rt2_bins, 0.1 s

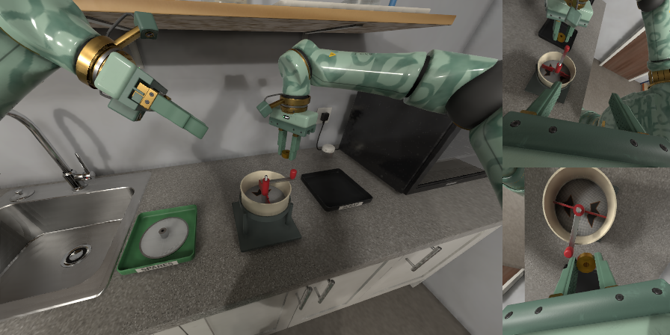R 522 -222 239, -1 1 -100, 89 46 0, 29. L 439 -3 370, -15 -76 -64, -95 -6 29, 80. Base. Head -15 35. Camera 152 -22 479, 79 -20 -58, -25 -97 0

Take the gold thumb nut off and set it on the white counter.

0 133 117 120 128 127 107 255 133 115 116 138 122 125 97 128 128 128 128 128
